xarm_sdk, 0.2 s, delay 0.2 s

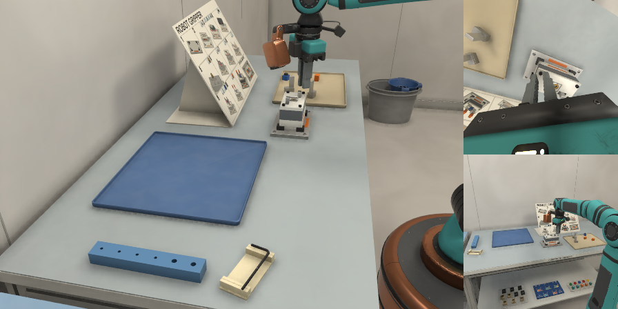R 570 124 106, 1 0 -100, -74 67 0, 12. Camera 254 1189 495, 39 -78 -48, -90 -44 -2
arm.set_servo_cartesian([570.0, 123.6, 106.2, -179.7, 0.1, -132.3])
arm.set_gripper_position(90)

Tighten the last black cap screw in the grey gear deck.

arm.set_servo_cartesian([569.7, 122.6, 87.5, -180.0, -0.1, -124.9])
